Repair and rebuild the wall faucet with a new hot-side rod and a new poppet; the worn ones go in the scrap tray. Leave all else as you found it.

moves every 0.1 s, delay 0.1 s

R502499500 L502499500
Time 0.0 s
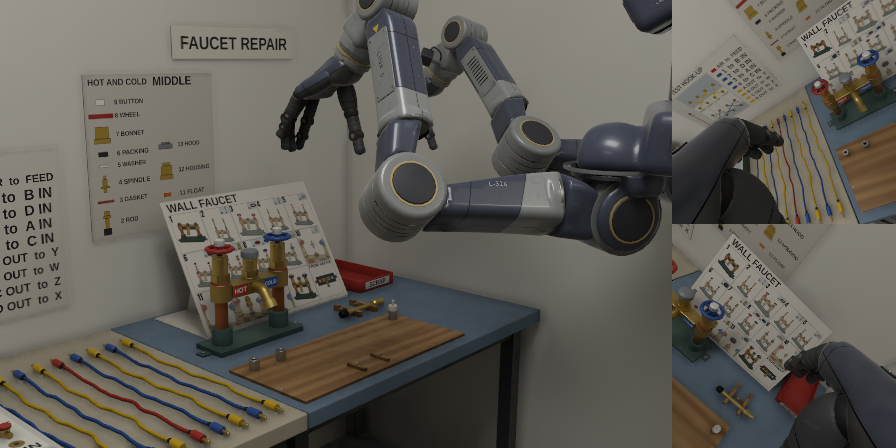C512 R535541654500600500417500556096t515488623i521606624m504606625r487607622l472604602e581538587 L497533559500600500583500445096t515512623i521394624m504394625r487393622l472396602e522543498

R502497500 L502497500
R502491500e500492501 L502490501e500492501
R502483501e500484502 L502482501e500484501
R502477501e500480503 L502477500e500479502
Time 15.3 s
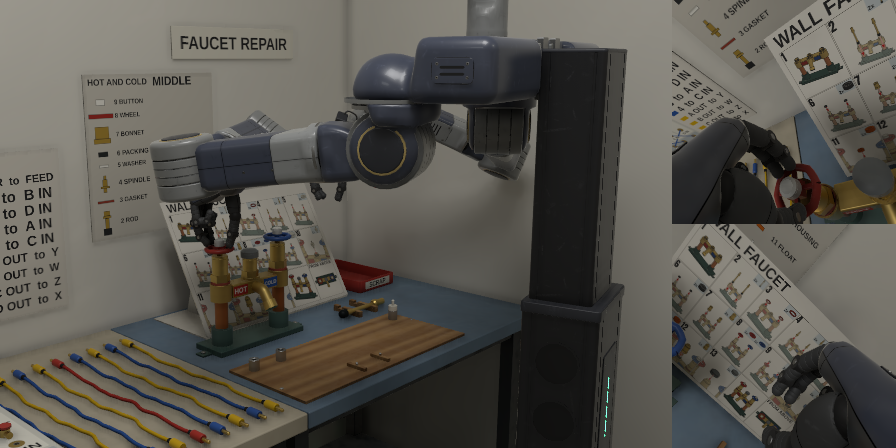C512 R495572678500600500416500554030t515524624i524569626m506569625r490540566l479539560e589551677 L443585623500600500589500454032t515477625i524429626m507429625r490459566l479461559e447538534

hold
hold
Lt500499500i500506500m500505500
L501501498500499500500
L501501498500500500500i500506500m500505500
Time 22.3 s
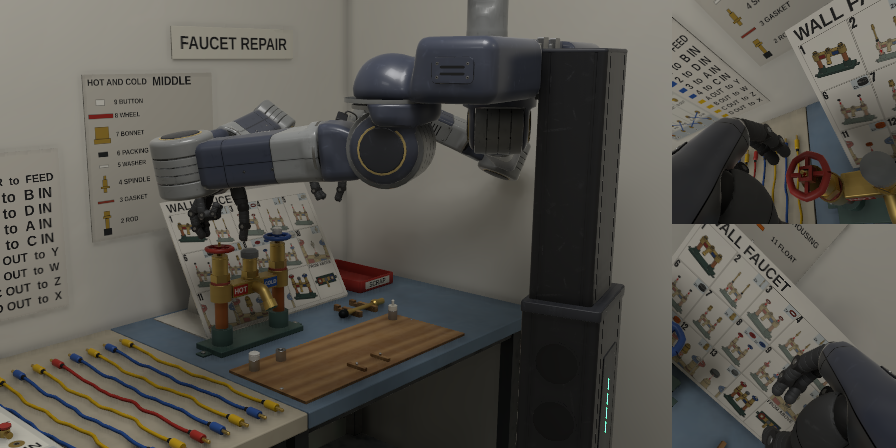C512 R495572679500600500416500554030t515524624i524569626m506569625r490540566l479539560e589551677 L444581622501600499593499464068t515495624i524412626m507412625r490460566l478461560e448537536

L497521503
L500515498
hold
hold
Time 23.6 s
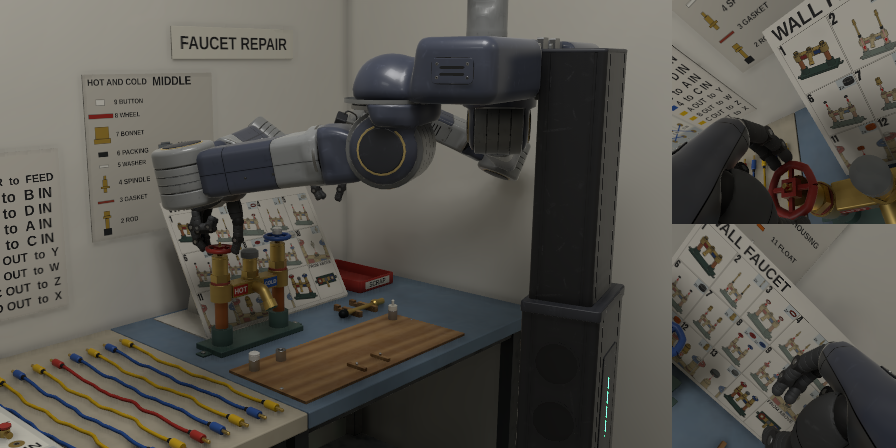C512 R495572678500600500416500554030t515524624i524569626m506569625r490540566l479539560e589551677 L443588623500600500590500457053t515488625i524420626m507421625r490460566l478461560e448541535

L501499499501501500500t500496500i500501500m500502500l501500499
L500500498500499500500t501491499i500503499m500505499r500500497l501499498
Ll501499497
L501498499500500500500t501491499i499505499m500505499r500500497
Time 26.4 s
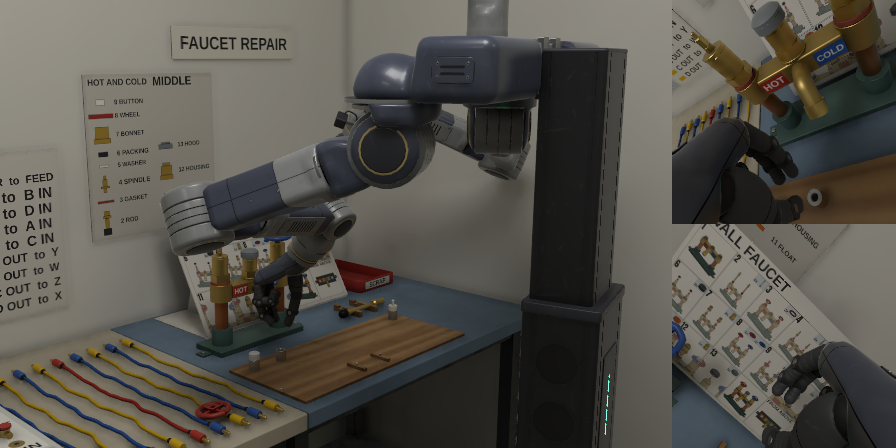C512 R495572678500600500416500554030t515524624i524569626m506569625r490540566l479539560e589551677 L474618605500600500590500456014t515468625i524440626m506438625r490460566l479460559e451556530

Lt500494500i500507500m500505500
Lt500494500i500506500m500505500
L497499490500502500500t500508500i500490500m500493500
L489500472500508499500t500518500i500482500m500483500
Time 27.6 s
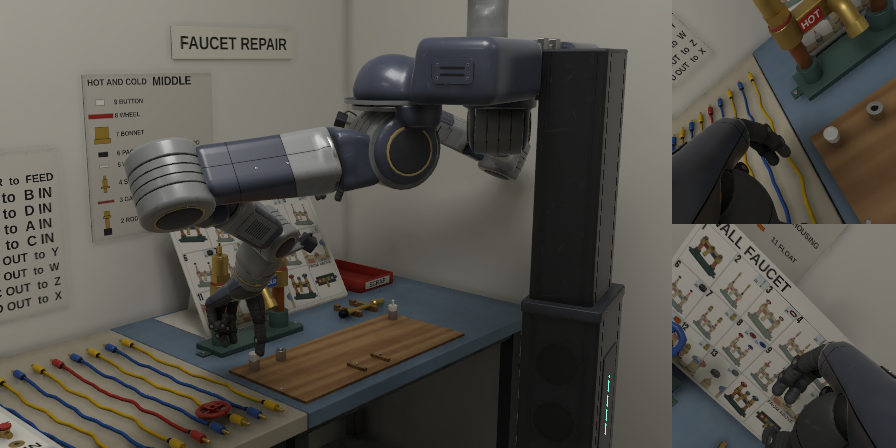C512 R495572678500600500416500554030t515524624i524569626m506569625r490540566l479539560e589551677 L460618570506600500569496428067t515494624i524412625m506412626r490460566l479460559e453534481

L485508464501512498500
L487512469501509498500
L490514473501508498500
L491517476500508498500
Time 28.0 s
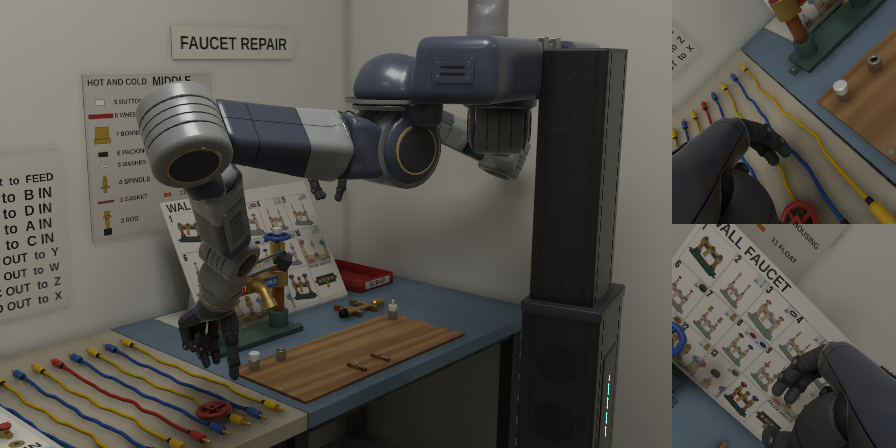C512 R495572678500600500416500554030t515524624i524569626m506569625r490540566l479539560e589551677 L453622554510600500556494417067t515495624i524412625m506412625r490460566l479460559e460520471

L493514482500507499500
L497507491
hold
hold
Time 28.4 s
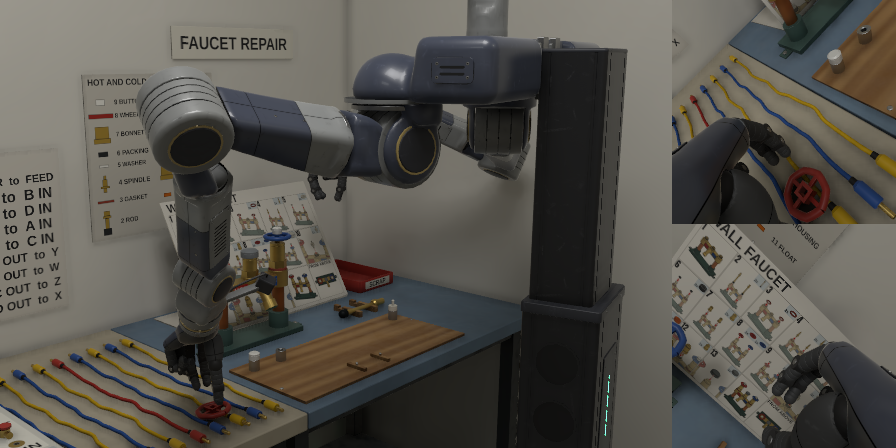C512 R495572678500600500416500554030t515524624i524569626m506569625r490540566l479539560e589551677 L450628546511599499548494412067t515495624i524412625m506412625r490460566l479460559e460517472

hold
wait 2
L501500502
hold
hold
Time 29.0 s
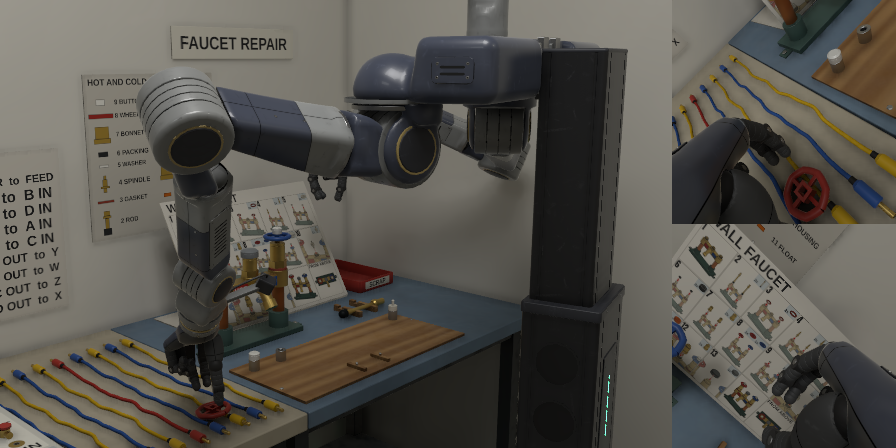C512 R495572678500600500416500554030t515524624i524569626m506569625r490540566l479539560e589551677 L450628546511599499548494412067t515495624i524412625m506412626r490460566l479460559e460517472

hold
L502507499499500500500
L503513499499500499500
L503514499499499499500
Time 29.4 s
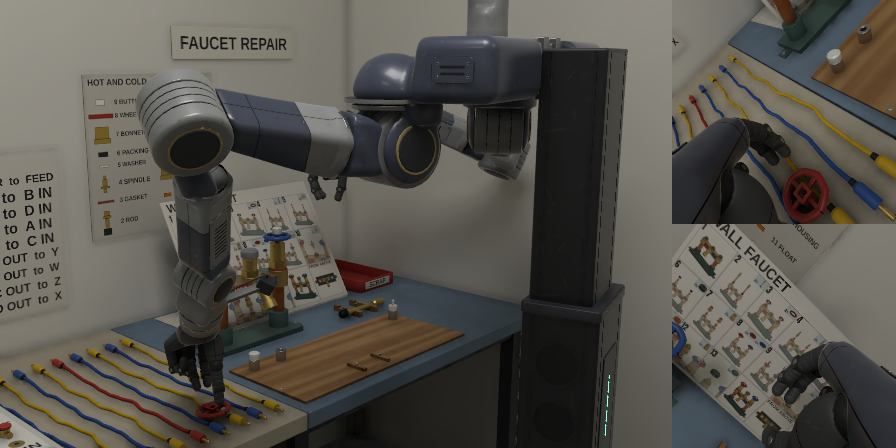C512 R495572678500600500416500554030t515524624i524569626m506569625r490540566l479539560e589551677 L450629547511599498548493412067t515495624i524412625m506412625r490460566l479460559e459518472

L502512499499499500500
L502508499
L502505500499500500500
L501503500
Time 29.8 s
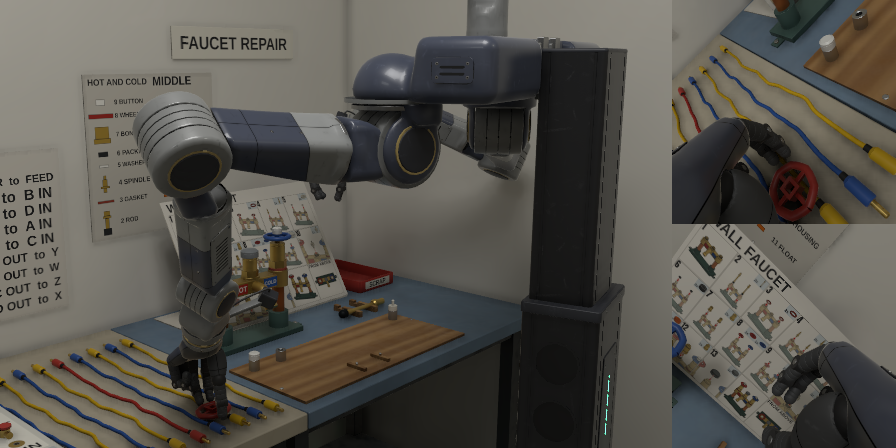C512 R495572678500600500416500554030t515524624i524569626m506569625r490540566l479539560e589551677 L451634546512599497548492413067t515495624i524412625m506412625r490460566l479460559e459524472

Lm500499500
L501501499
hold
Lt500494500i500504500m500504500
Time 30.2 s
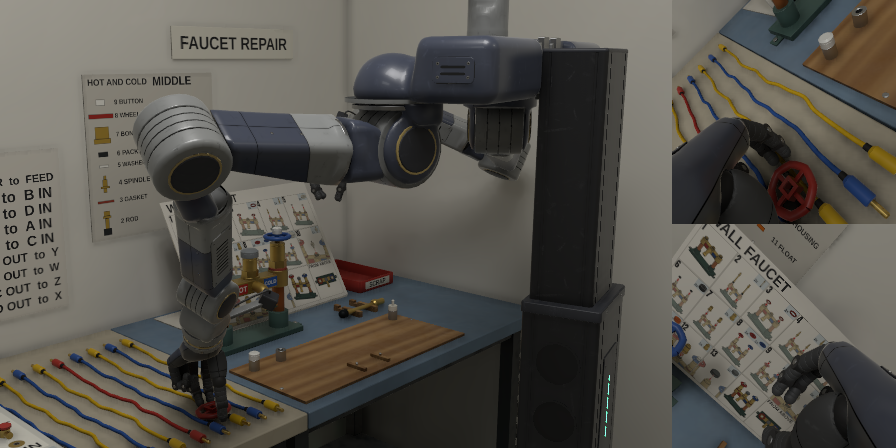C512 R495572678500600500416500554030t515524624i524569626m506569625r490540566l479539560e589551677 L451635547512599497548491413067t515495624i524412625m506413625r490460566l479460559e459524472

L501501499500499500500i500505500m500505500
Lt500494500i500505500
Lt500495500i500505500m500505500
L502501498499502499500t500495500i500505500m500505500
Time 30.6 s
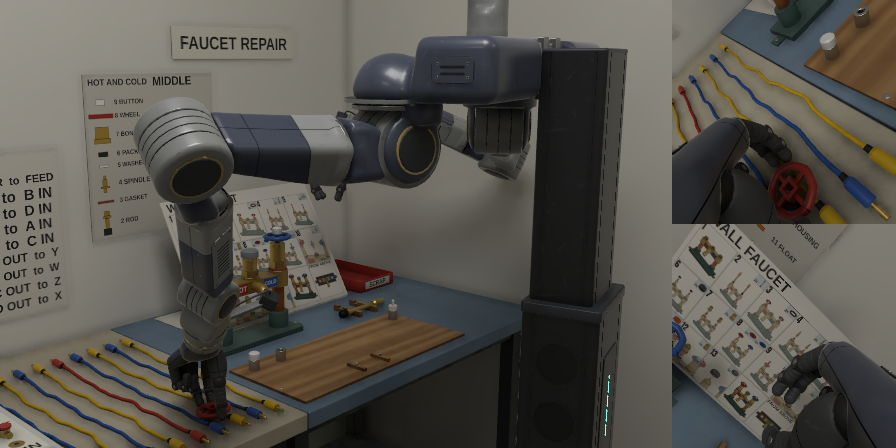C512 R495572678500600500416500554030t515524624i524569626m506569625r490540566l479539560e589551677 L451635547512599497549492413057t515488624i524417625m506415625r490460566l479460559e459525472

L501500499499501499500i500505500
L501500499499498500500t500501500i499500500m500505500
L501501499500499500500m500505500
L501500499500502500500i500499500m500501500
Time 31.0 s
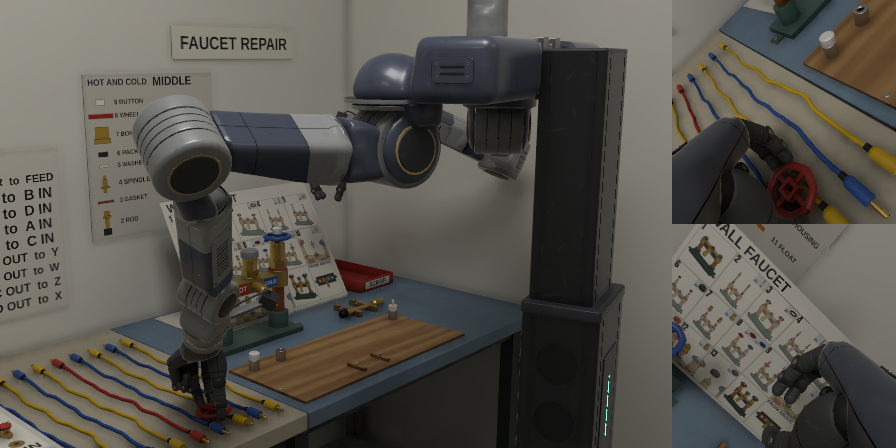C512 R495572678500600500416500554030t515524624i524569626m506569625r490540566l479539560e589551677 L451635546513599497549491414053t515488624i524420626m506420625r490460566l479460559e459524472

L501499499500501500500t500495500i500503500m500501500r500500499
L501499500500498500500t500490500i500505500m500503500r500500497l500500498
hold
L501499500500501500500t501491499i500505499m500505499r500500497l501500497
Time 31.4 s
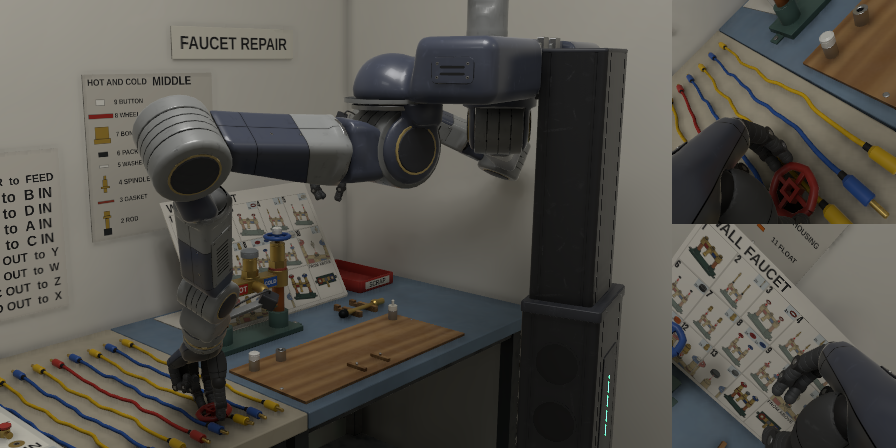C512 R495572678500600500416500554030t515524624i524569626m506569625r490540566l479539560e589551677 L451635546513599497549491414047t515484624i523422626m506421625r490460564l479460558e459524472

L501495499t501493499i500505499r500500497
L501491499t501493499i500506499m500504499r500500497l501499498
L501489499t500496500i500504500m500503500r500500497l500500498
L501488500500499501500t500496500i500504500m500503500r500500497l500500498
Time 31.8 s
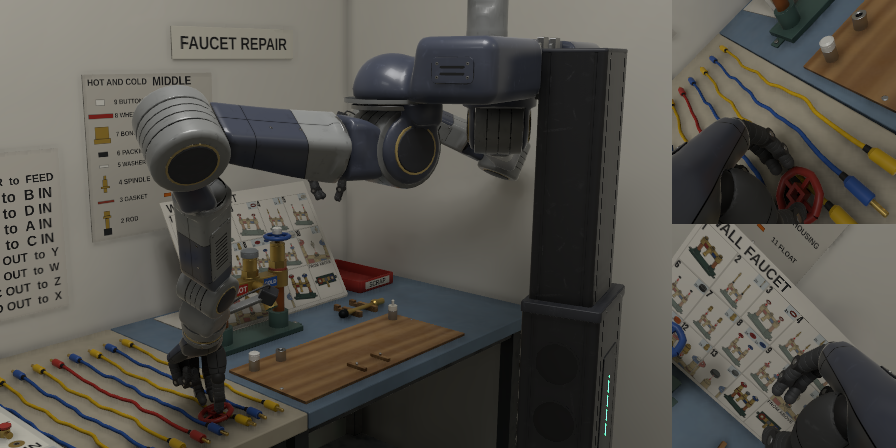C512 R495572678500600500416500554030t515524624i524569626m506569625r490540566l479539560e589551677 L451632546513599496548491413033t516475623i524428625m506427624r490460560l479460555e458521473

L503485503501496504500t499501501i500501501m500501501r500500506l500501505
L504485504501495505500t499499501i500503501m500503501
L502492502501497503500t499498501i500503501m500503501
L501498500t500496500i500505500m500504500
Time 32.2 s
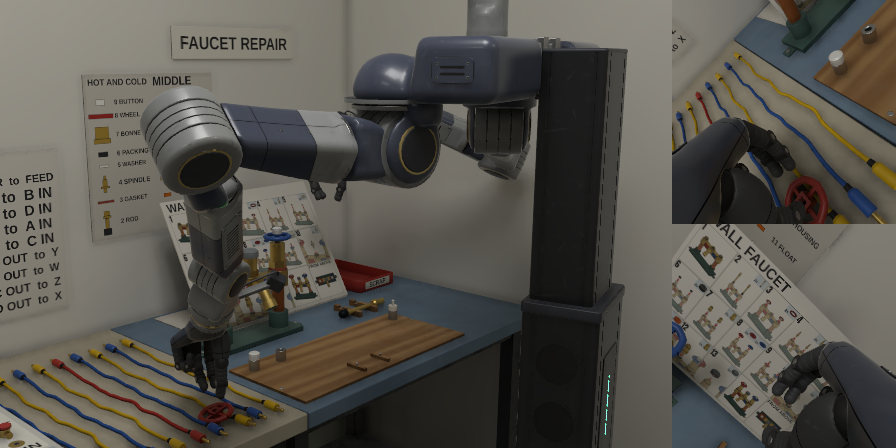C512 R495572678500600500416500554030t515524624i524569626m506569625r490540566l479539560e589551677 L452627548508600498553494416028t515474625i524431626m506430625r490460566l479461559e462522468

Lt500495500i500506500m500505500
Lt500495500i500507500m500505500
Lt500496500i500506500m500505500
Lt500495500i500507500m500505500
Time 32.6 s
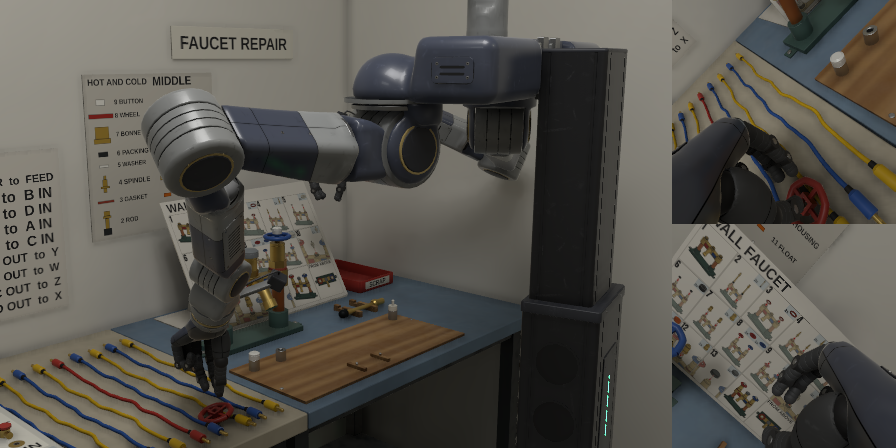C512 R495572678500600500416500554030t515524624i524569626m506569625r490540566l479539560e589551677 L452627548508600498553494416017t515469625i524438626m506435625r490460566l479461560e463523467

Lt500495500i500507500m500505500
Lt500495500i500507500m500505500
Lt500495500i500507499m500505500
Lt500503500i500498500m500499500
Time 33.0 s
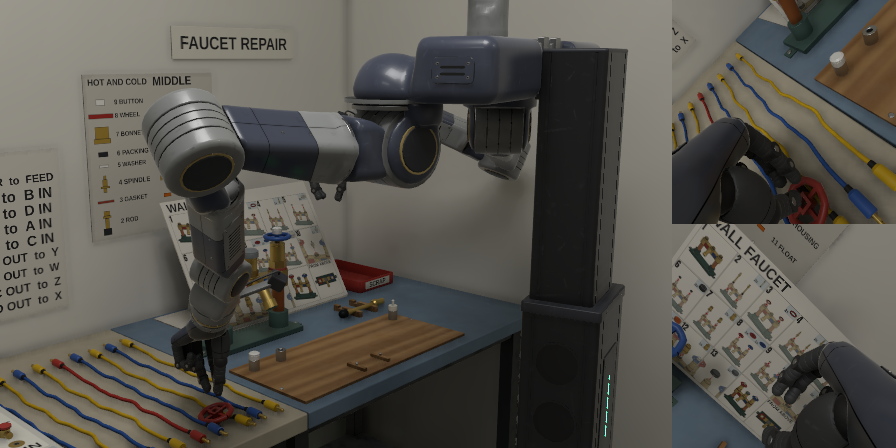C512 R495572678500600500416500554030t515524624i524569626m506569625r490540566l479539560e589551677 L452627548508600498553494416003t515462625i524447626m506442625r490460566l479461560e463523467

L500500498501501499500t500513500i500482501m500489500
L500501497502502498500t500521500i500473501m500480500
L500502496503502498500t500526500i500474499m500476500
L500502496503502498500t500520500i500481499m500481500
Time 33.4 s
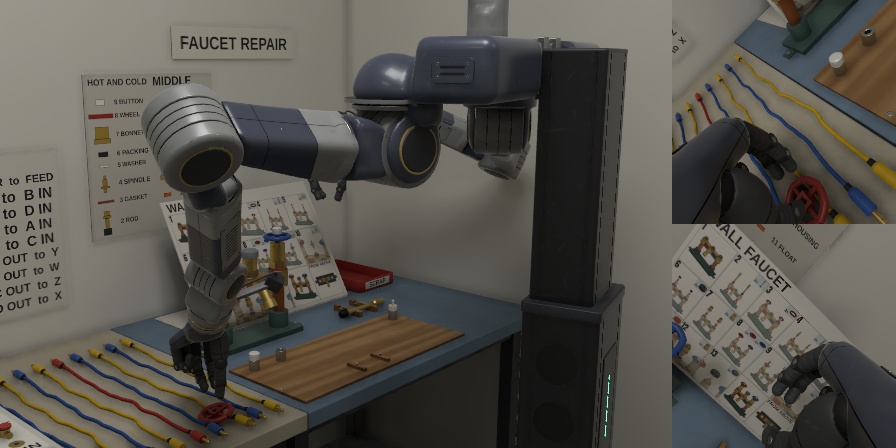C512 R495572678500600500416500554030t515524624i524569626m506569625r490540566l479539560e589551677 L452627547510600500551495414036t515478625i524427627m506427625r490460566l479461560e462521468

L499501497503502498500
L500501497503502498500m500496500
L500502497503501498500
L500502497502501498500
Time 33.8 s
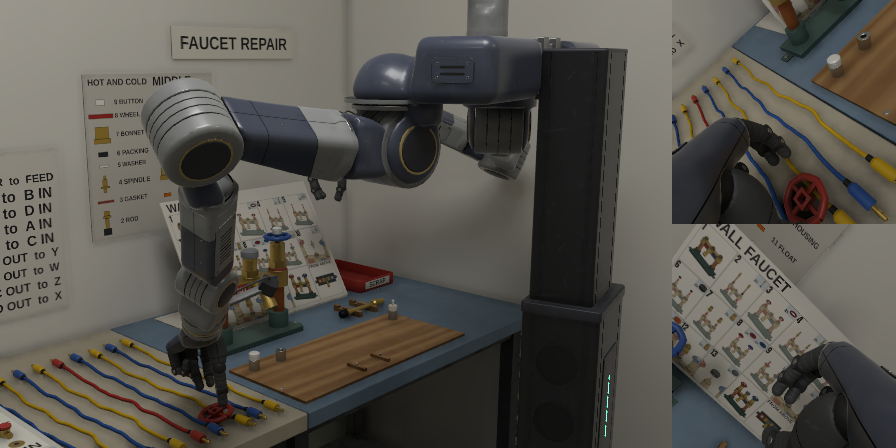C512 R495572678500600500416500554030t515524624i524569626m506569625r490540566l479539560e589551677 L451628546513599505549498413066t515494625i524413626m506413625r490460566l479461560e462520468

L500501497502502498500
L500501498502502498500
L500501498502501499500
L500501497502501499500
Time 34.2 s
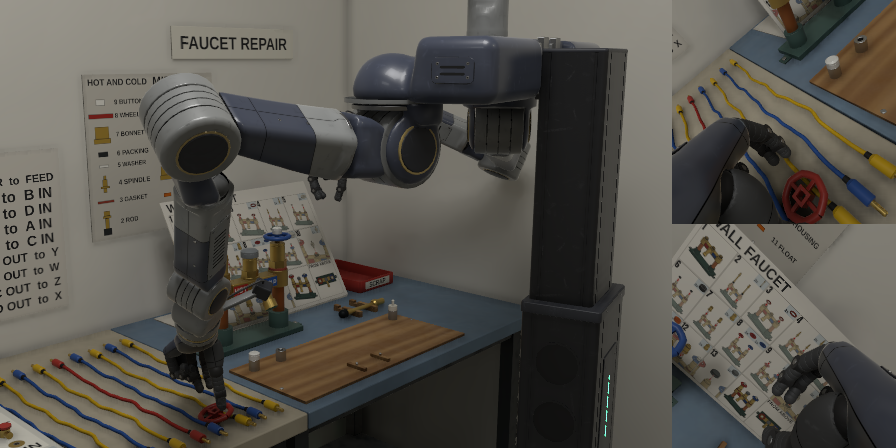C512 R495572678500600500416500554030t515524624i524569626m506569625r490540566l479539560e589551677 L451629545516599507547499412066t515494625i524413626m506413625r490460566l479461560e462518469

L500501497502501499500
L500501498502501499500
L501501499501501499500
L501500499501501499500
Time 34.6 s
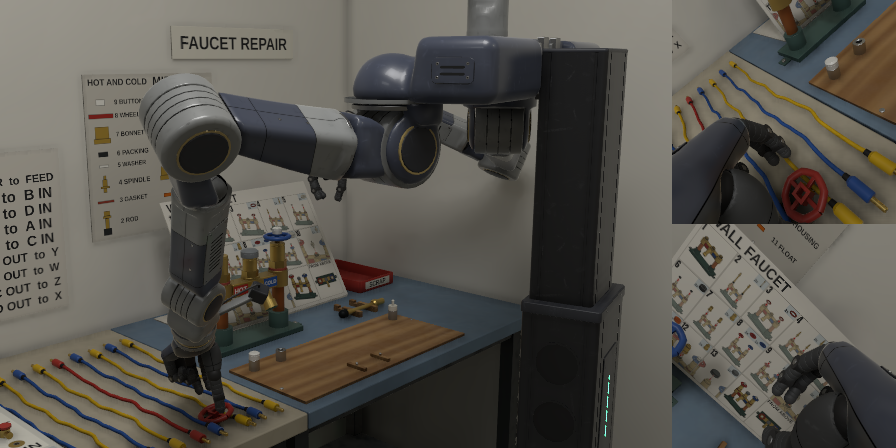C512 R495572678500600500416500554030t515524624i524569626m506569625r490540566l479539560e589551677 L451629544518598509545500411066t515494625i524413626m506413625r490460566l479461560e461518470

L500500499
L500501498
L502505500
L503510501
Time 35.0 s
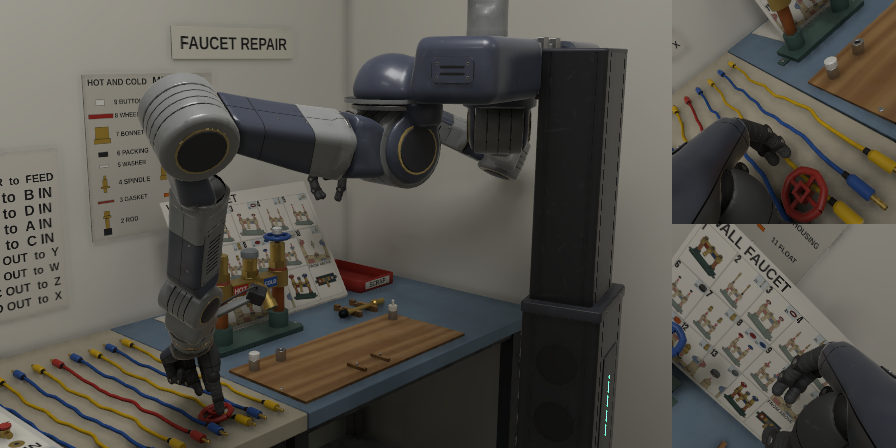C512 R495572678500600500416500554030t515524624i524569626m506569625r490540566l479539560e589551677 L451630544518598510545501411066t515494625i524413626m506413625r490460566l479461560e461519470

L503512501
L503510500500500500500
L503508500
L502505500
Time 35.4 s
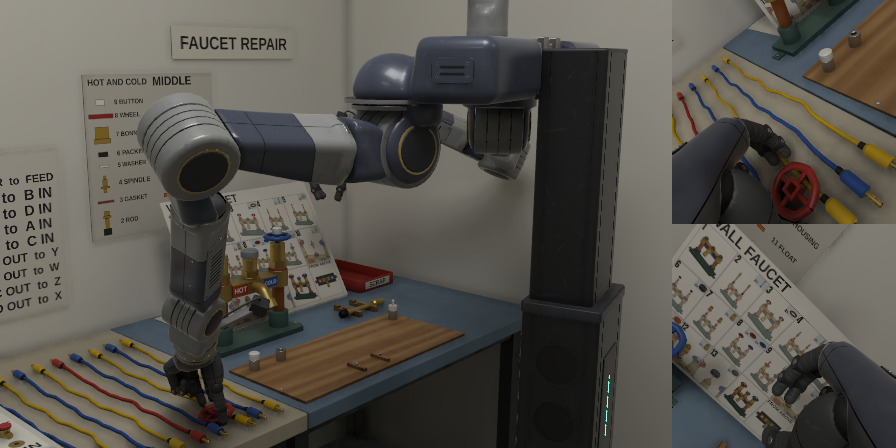C512 R495572678500600500416500554030t515524624i524569626m506569625r490540566l479539560e589551677 L452635545518598510545501411066t515494625i524413626m506413625r490460566l479461560e461524469

L501503500
hold
hold
Lt500498499i500501499m500503500
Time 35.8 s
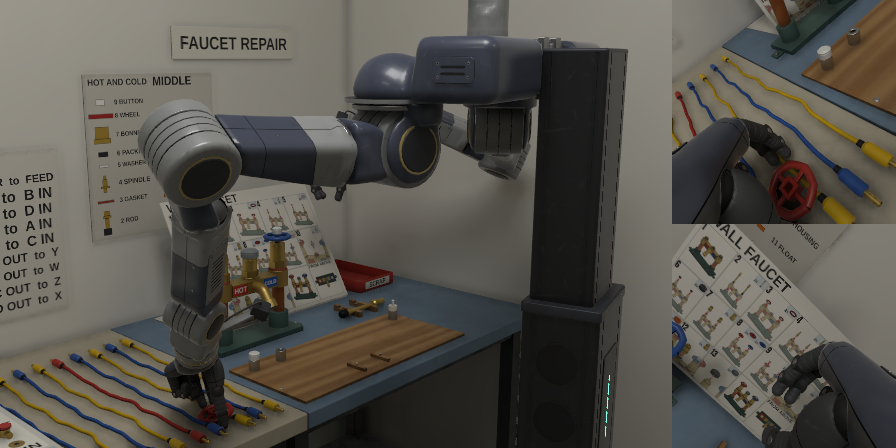C512 R495572678500600500416500554030t515524624i524569626m506569625r490540566l479539560e589551677 L452636545518598510545501411066t515494625i524413626m507413625r490460566l479461560e461526469

L501501500500499500500t500497499i500503499m500505500
L501501500500500500500t500496500i500504500
L502501499499502499500t500494500i500506500m500505500
L502501498499501499500i500505500m500505500
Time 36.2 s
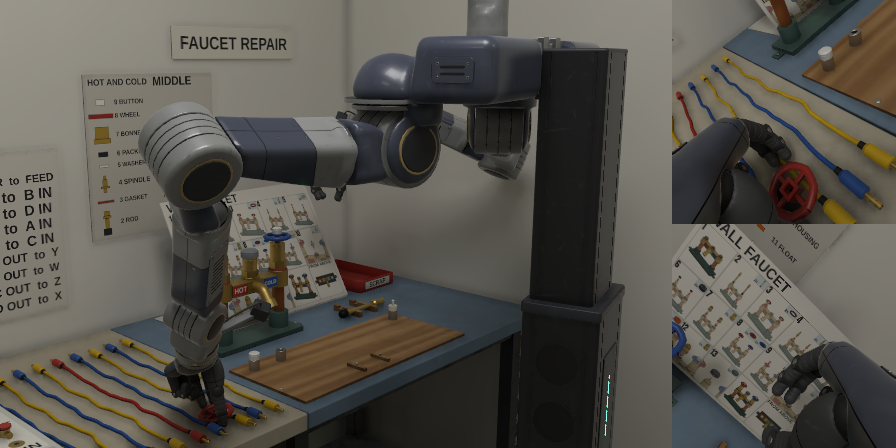C512 R495572678500600500416500554030t515524624i524569626m506569625r490540566l479539560e589551677 L452636545519598510545501410058t515489624i524417625m507415625r490460566l479461560e461525469

L501501498499499500500t500496500i500505500
Lt500501500i500501500m499505500
L501500500500501500500m499505500
Lm500505500
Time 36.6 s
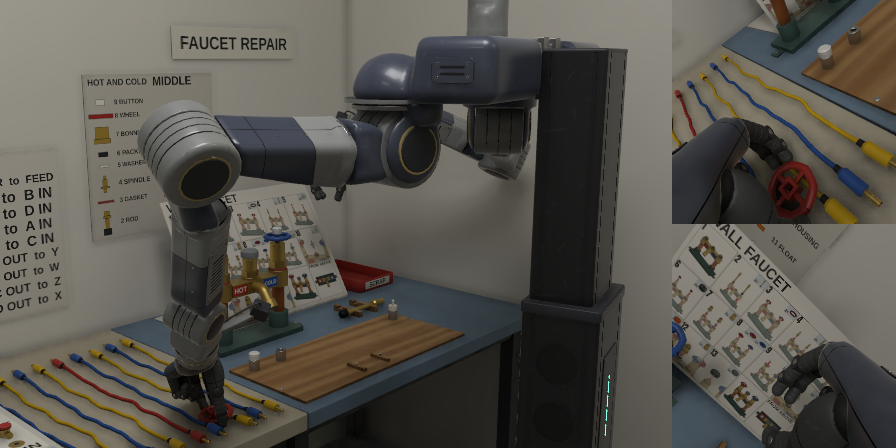C512 R495572678500600500416500554030t515524624i524569626m506569625r490540566l479539560e589551677 L452636545518598510545501411054t515488624i524420625m506419625r490460566l479461560e461526469

Lt500499500m501500500
Lt500494500i500502500m500501500r500500499l500500499
Lt500489500i499504500m500502500r500500497l500500497
Lm499503500l501500497
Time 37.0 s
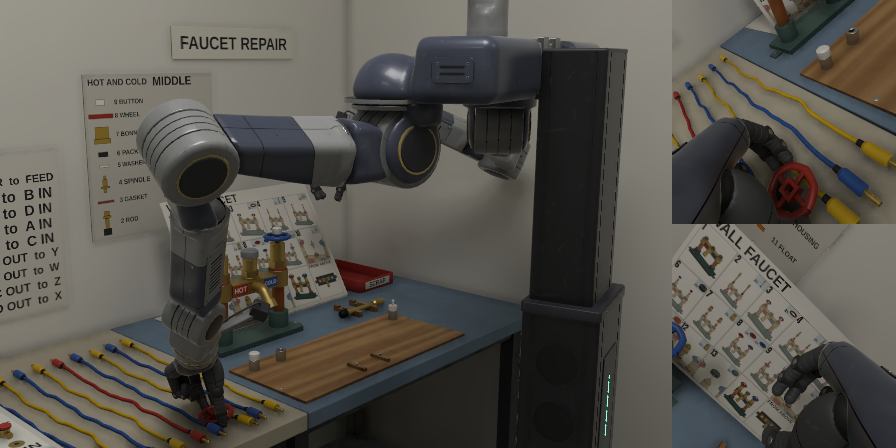C512 R495572678500600500416500554030t515524624i524569626m506569625r490540566l479539560e589551677 L452636545519598510544501410052t515487624i524420625m507421625r490460565l479461559e461525469

Lt500491499i500505499m500505499r500500497
Lr500500497l501499497
L501499499r500500497
L501496499i499505500r500500497l500500498
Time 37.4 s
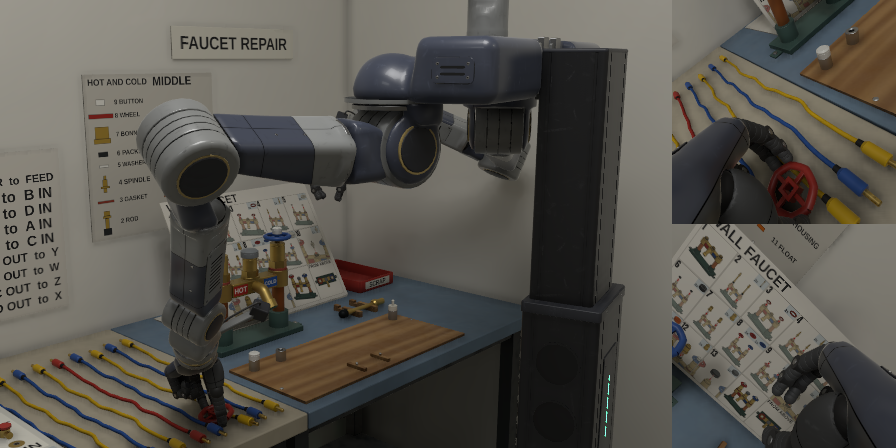C512 R495572678500600500416500554030t515524624i524569626m506569625r490540566l479539560e589551677 L452636545519598510544501410051t515487624i524421625m507421625r490460561l479460555e461525469

L501493500500499501500r500500497l500500498
L502490501498499505500
L503488500495500509500
L503487500493500512500t501491499r500499498l500499498e511503487
